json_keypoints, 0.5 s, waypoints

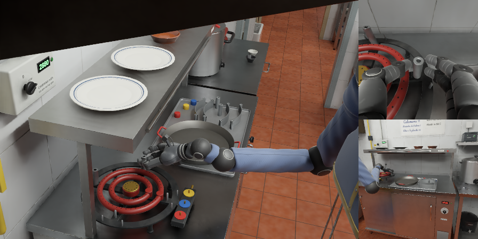R 785 -424 106, 81 -30 -50, -34 -94 1, 29, tips 0 -26 177, 15 25 178, -15 25 178. Base. Camera 579 857 1070, 5 -86 -51, -99 -10 5
{"arm": {"points": [686.8, -387.7, 165.8, 792.8, -400.5, 105.8, 776.4, -446.5, 106.4], "thumb": [0.0, -26.3, 176.7], "index": [15.2, 25.1, 178.0], "middle": [-15.2, 24.9, 178.1]}, "base": [0.0, 0.0, 0.000]}

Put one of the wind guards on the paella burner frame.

{"arm": {"points": [687.3, -387.4, 195.2, 793.3, -400.0, 135.2, 776.8, -446.2, 135.9], "thumb": [0.0, -26.5, 176.7], "index": [15.2, 25.2, 177.9], "middle": [-15.2, 25.1, 178.0]}}
